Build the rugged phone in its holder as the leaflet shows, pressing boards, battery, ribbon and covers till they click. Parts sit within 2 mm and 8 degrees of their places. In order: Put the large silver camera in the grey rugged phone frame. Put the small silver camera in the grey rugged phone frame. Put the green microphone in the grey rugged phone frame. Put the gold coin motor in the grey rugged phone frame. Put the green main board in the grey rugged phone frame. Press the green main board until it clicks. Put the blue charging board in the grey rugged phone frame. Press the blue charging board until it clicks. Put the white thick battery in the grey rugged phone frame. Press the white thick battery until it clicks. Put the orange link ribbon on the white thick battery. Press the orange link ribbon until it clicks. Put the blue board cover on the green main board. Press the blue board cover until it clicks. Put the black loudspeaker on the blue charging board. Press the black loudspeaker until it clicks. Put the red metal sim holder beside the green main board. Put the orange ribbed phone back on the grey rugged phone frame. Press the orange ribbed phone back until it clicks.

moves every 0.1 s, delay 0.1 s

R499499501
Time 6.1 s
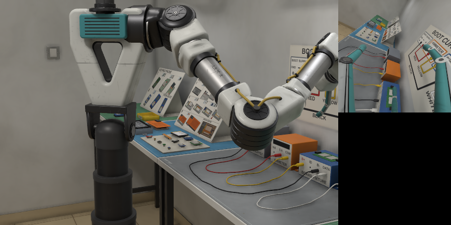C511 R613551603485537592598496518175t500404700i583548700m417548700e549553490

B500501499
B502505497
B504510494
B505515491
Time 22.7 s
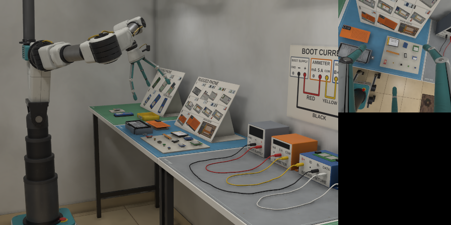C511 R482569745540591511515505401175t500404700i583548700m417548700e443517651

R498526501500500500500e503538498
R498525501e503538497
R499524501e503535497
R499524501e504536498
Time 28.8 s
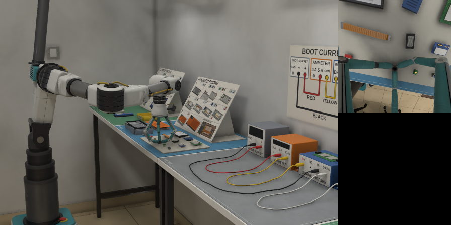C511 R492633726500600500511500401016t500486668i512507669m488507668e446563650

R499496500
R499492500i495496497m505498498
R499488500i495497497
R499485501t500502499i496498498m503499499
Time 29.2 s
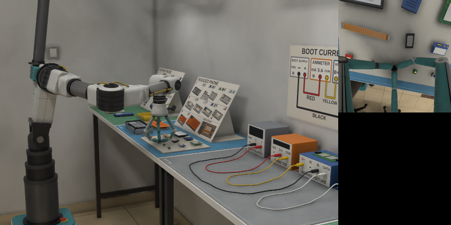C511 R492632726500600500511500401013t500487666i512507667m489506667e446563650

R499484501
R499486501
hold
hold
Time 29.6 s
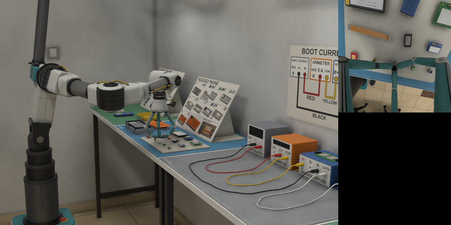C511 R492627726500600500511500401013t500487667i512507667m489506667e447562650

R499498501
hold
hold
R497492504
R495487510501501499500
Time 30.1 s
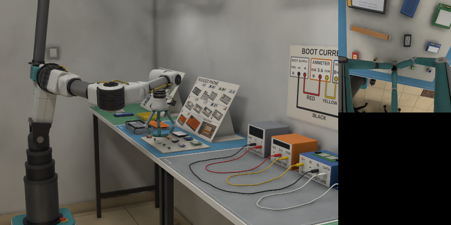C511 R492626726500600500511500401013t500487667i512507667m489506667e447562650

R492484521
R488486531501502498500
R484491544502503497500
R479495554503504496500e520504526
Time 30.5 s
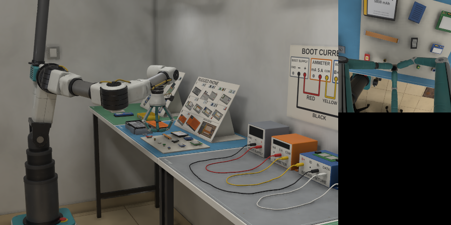C511 R489622734501600501509501400013t500487667i512507667m489506667e450562653

R475498565504504495500e525505536
R473498574504505495500e529506545
R471499579504505495500
R471499580505506495500
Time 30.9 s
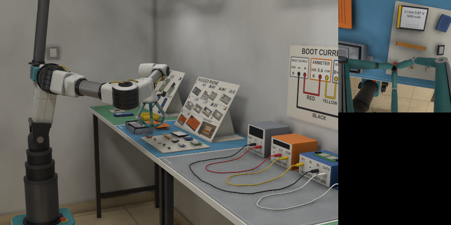C511 R481621758507600505503505400013t500487667i512507667m489506667e459564666

R470499580505506495500
R470499579505505495500
R471499577505505495500
R473499573505505495500
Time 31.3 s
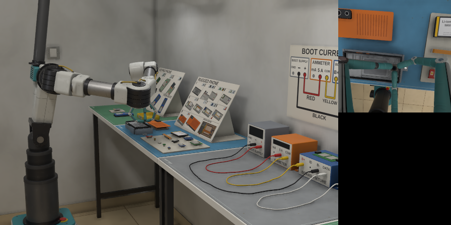C511 R472621788514599510497510401013t500487667i512507667m489506667e469566691

R476499564505504495500
R479499554504504496500i497498499m502498499
R484502540504503497500
R488506529503502498500
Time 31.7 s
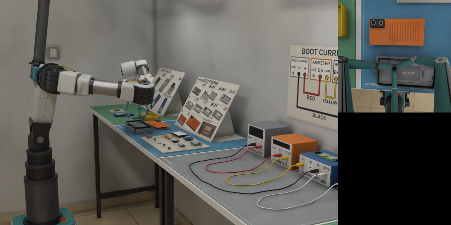C511 R464621810520597513492515401013t500487667i512507668m489506667e473567715

R493510517
R496510509
R498507504
hold
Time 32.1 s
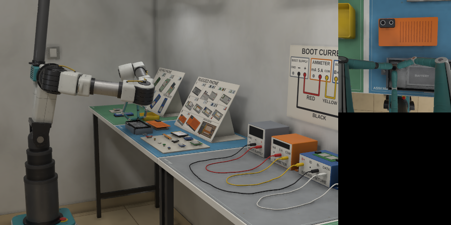C511 R462625817521597515491517402013t500487667i512507668m489506667e472569722

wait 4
R499499500
hold
hold
R499502500500501499500
R500504499
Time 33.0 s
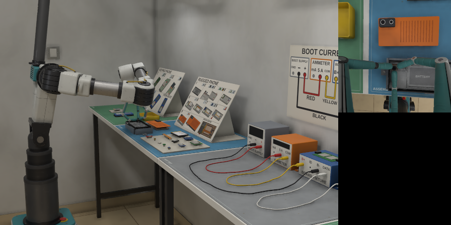C511 R462625817521597515491517402013t500487667i512507668m489506667e472570722

R499504500
R499503500
hold
hold
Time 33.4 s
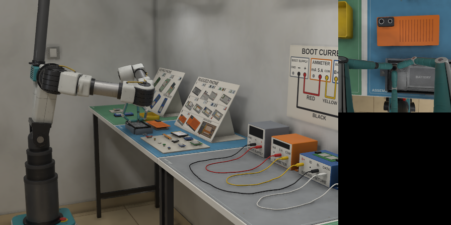C511 R462627816522596515490518402013t500487667i512507668m489506667e472571722

hold
R499500502
R499500503499500500500
hold
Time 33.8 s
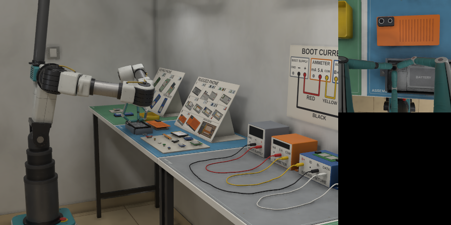C511 R462627817522596515490517402013t500487667i512507668m489506666e472571722

hold
hold
Ri498499499m501498499
Rt500501500i499500500m500499500
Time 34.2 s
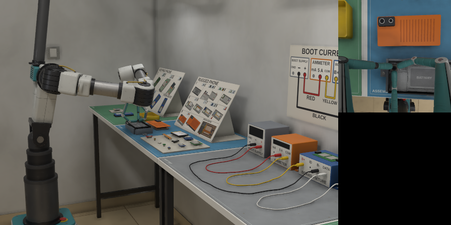C511 R462627817522597514490517402013t500487666i512507668m489506667e472571723

Rt500499500i501500500m499500500
Rt500498500i502501500m499501500
Rt500497500m498502500
Ri502501500
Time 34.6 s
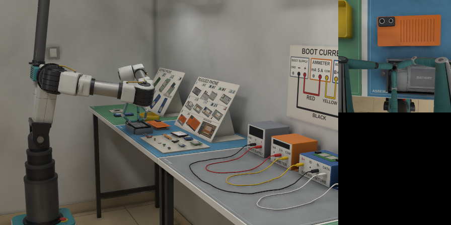C511 R462627817522597514491517402015t500487666i513507668m488506667e472571723

hold
hold
hold
R499493500t500498501
R500486499
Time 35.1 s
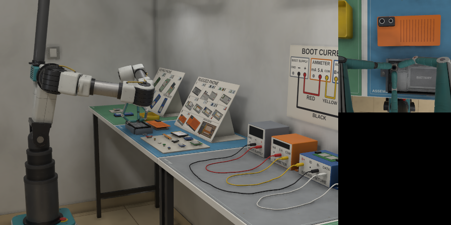C511 R462627817522597514491517402018t500485666i514508668m486507667e472571723

R501482495499501500500
R503484490499501501500
R506489482m500501500
R509494473499501502500
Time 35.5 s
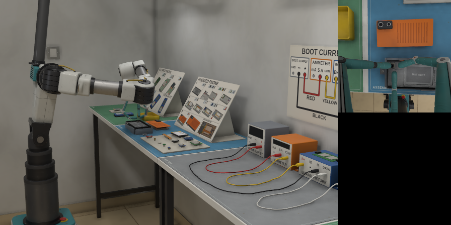C511 R464622815521597514490516402020t500484667i514508668m486507667e472568722

R512497463499502502500
R516499454499502503500
R520499444498502503500
R523499436498502504500
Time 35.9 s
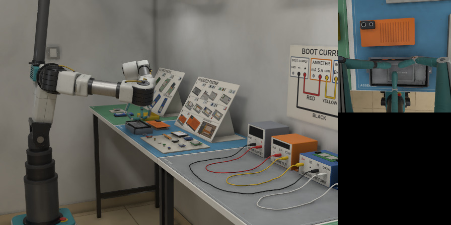C511 R468621800519597512487515402020t500484667i514508668m486508667e472568709

R525499429497503505500
R527499425497503505500
R528498422497503505500e473491428
R528498421497503504500
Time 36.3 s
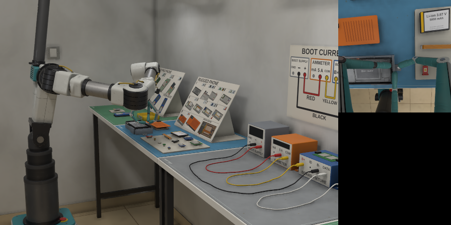C511 R478621774514599509483512402020t500484667i514508668m486508667e467567684

R527499421497504504500
R528499422497504505500
R529499422497503505500
R528498423497503505500
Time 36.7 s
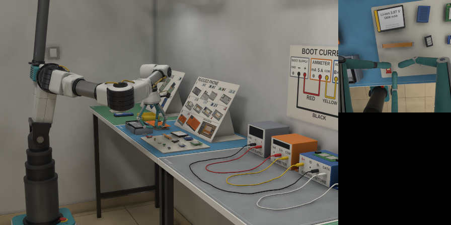C511 R488621745508600506478508403020t500484667i514508668m486508667e455564660

R526499427496503504500
R524498433497503503500
R521500441497503503500
R517503449
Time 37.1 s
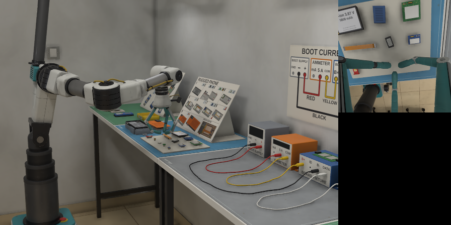C511 R497621718503600503475503403020t500484667i514508668m486508667e444561647

R513511460498502502500
R511518468498501501500
R507520478498501501500
R504517486
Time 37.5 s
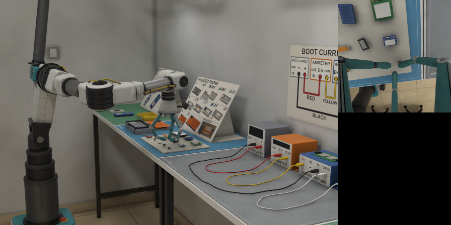C511 R502626703500600501473500404020t500484667i514508668m486508667e438560642

R501510494
R500504498
hold
hold
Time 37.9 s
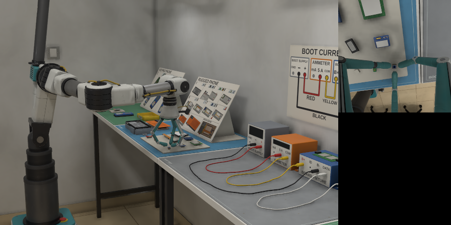C511 R503630701500600500472500404020t500484667i514508668m486508667e437560641

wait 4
R499498502
hold
hold
hold
R497502500
R496506500500499500500
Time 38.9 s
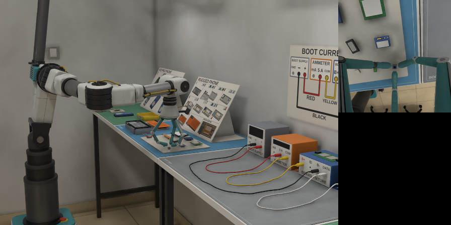C511 R503630701500600500472500404020t500484667i514508668m486508667e437560641

R496507500
R498506500
hold
hold
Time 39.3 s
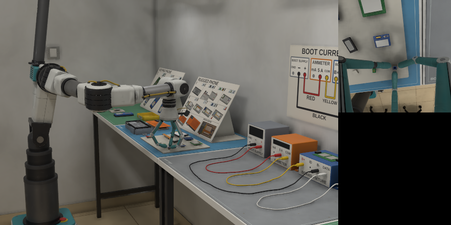C511 R503632701500600500473500404020t500484667i514508668m486508667e437560641

hold
hold
Rt500504500i495497499m504498500
hold
Rt500504501m504498501
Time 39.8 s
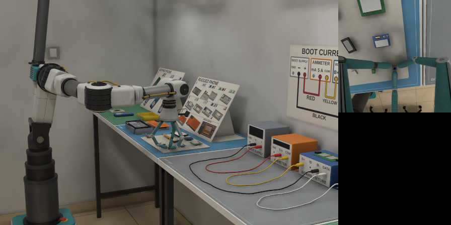C511 R503633701500600500473500404015t500486667i512507668m488507667e437561641

Rt500504500i496498500m504497500
Rt500500501i499500500m500499500
R499499501t500502498i497498498m503498497
Rt500503497i495497496m505498496
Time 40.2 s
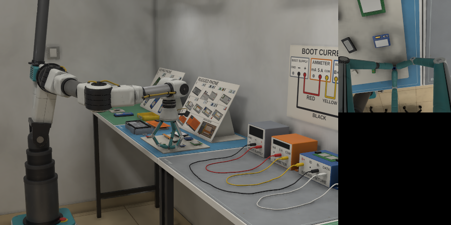C511 R503633701500600500473500404010t500488668i510506668m490506668e437561641

Rt500503498i496498498m504499498
R499497501t500501500i497499499m503499499
R499495501m502499499
R499490501
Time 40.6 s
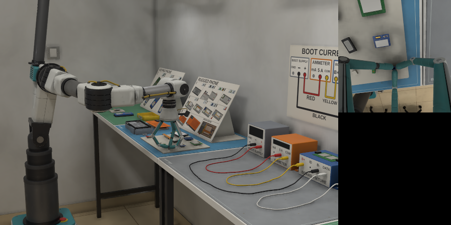C511 R503633701500600500473500404009t500489666i509505667m491505667e437561641

R498486501
R498484501
R499485501
R499488500
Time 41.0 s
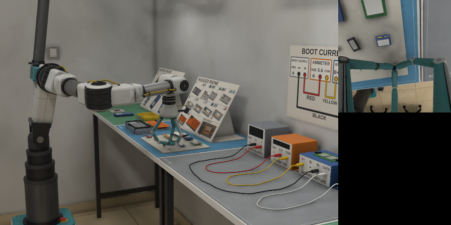C511 R503628701500600500473500404009t500489667i509505667m491505666e437560641

hold
hold
hold
R497492504
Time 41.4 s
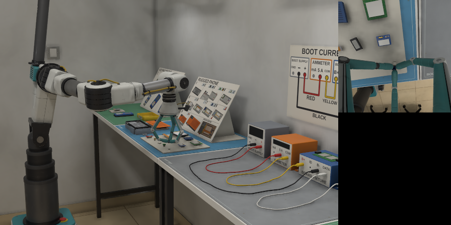C511 R503626701500600500473500404009t500489667i509505667m491505666e437560641

R495486509
R492484518500499499500e505497504
R490486526501499498500e507498506
R486491537501499497500e510498508
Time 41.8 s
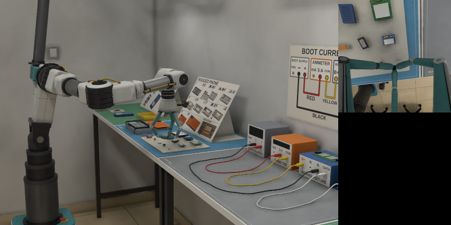C511 R501623705500600500474500404009t500489667i509505667m491505666e438559642

R483495545501499497500e513503511
R478498556502498497500
R475498565502498496500
R472498573502498496500
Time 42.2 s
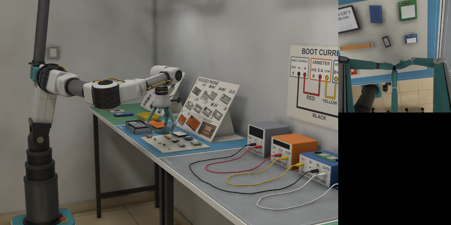C511 R495621722504600502475503403009t500489667i509505667m491505666e443560646

R470499578502498495500
R469499581503498495500
R469499581503498495500e534509553
R469498581503498495500t500501499m501498500e533507560
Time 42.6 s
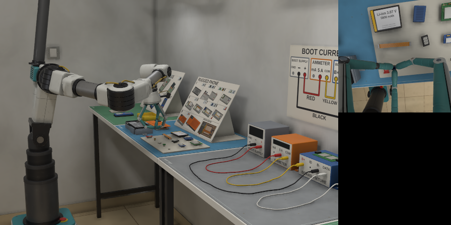C511 R486621750511599504478507403009t500489667i509505667m491505666e455564660

R469498580502497495500e531506565
R469499579502497495500e527506570
R470499578502497495500
R472499572502498495500i499498499m502499499
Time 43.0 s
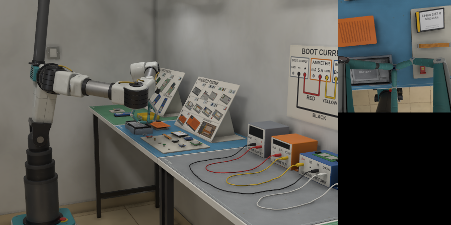C511 R476621780516598507482510402009t500489666i509505667m490504667e467566685

R475499564502498495500
R479499554502499496500
R482500544502499497500
R486503534502499497500
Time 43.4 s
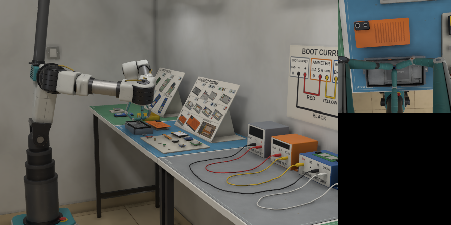C511 R468621802521597509484512402009t500489666i509505667m491504667e472567709

R490506525
R493510515
R496511507
R498508502
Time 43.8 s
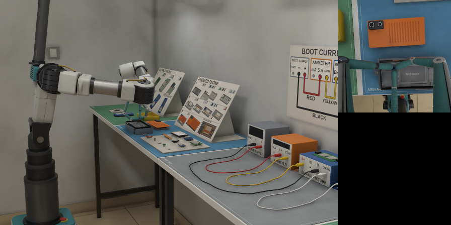C511 R465624811523597510485514402009t500489666i509505667m491504667e472568719

hold
hold
hold
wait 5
R499501500499498499500
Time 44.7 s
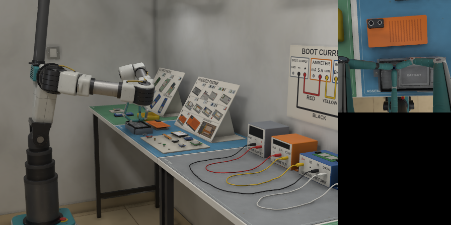C511 R465626811523597511485514402009t500489666i509505667m491504667e472569719

R499503500498496499500
R498503500
R499503500
hold
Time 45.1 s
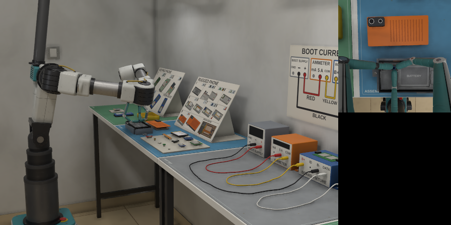C511 R465627811524597510489513401009t500489666i509505667m491504667e472569720

Rm502499498
hold
hold
Rt500501500i499499500m501499500
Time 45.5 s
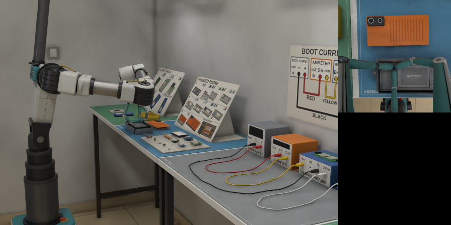C511 R465627811524597510489513401009t500489666i509504667m491504666e472569720

Rt500501500i499500500m500500501
Rt500499500i501501500m499501501
Rt500498500i502501500m498501500
Rt500497500i502501500m498501500
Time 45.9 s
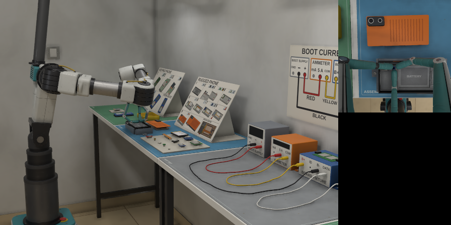C511 R465627811524597510489513401009t500488667i510505667m490505667e472569720

Rt500499500i502502500m498502500
Rt500499500
Rt500500501i501501500
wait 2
R499492500
R499486499
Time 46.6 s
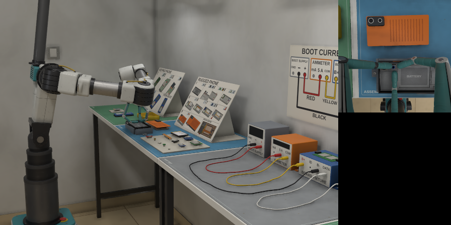C511 R465627811524597510489513401015t500486668i512507667m488507667e472569719

R501482494500499500500t500499500
R503483487499498501500
R507488477498497501500
R510494467498496502500
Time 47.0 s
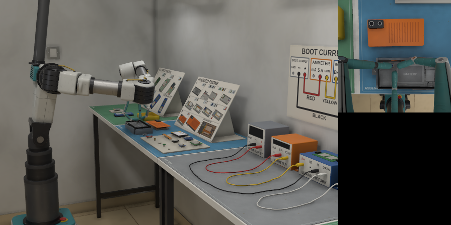C511 R466622809523597510490512401016t500485668i512507667m488507667e473567717

R515498455498495503500
R519499445497494503500
R523499435496493504500
R525499428496492505500
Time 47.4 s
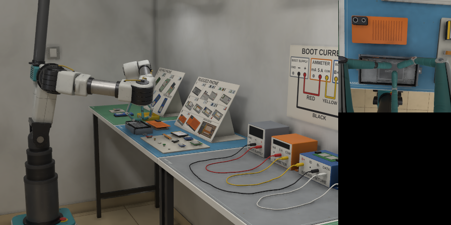C511 R471621793520598509495510401016t500485668i512507667m488507667e472566701

R526499422496492505500
R527498421496491505500
R527498421496491505500
R527498421496491505500
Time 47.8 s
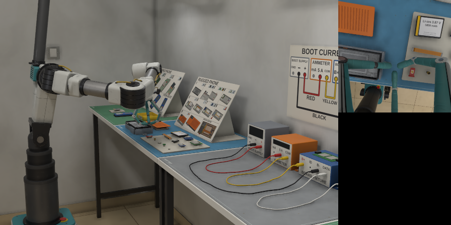C511 R480621766513599506505505400016t500485668i512507667m488507667e463565674

R526498422496491505500
R525499424496491505500
R523500432497492505500e470489464
R521502440497493504500
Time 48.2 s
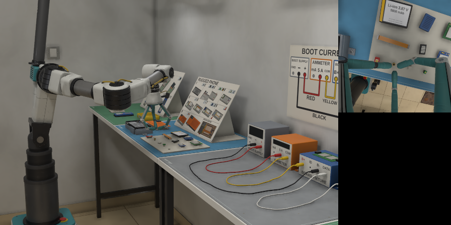C511 R489621737506600503517502401016t500485668i512507667m488507667e450562654

R517508451498495503500
R513516462498496502500
R508519474499497502500
R505517483499498501500
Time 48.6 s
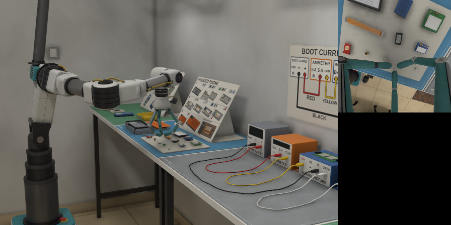C511 R496624717501600501524501403016t500485668i512507667m488507667e442559645

R502510492
hold
hold
hold
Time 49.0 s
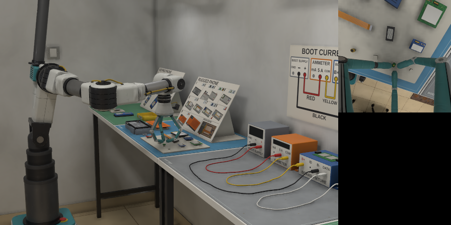C511 R497629713500600500525500403016t500485668i512507667m488507667e441560644

R498502501
R497506501499501500500
R497508501
R498506501500501500500
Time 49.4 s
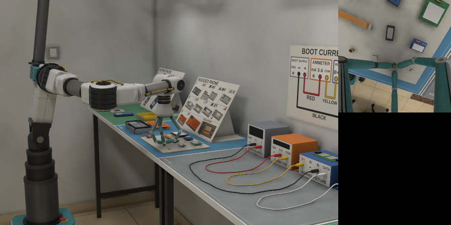C511 R497631713500600500525500403016t500485668i512507667m488507667e441560644

hold
hold
R499499500
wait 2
Rt500505500i496498500m504498500
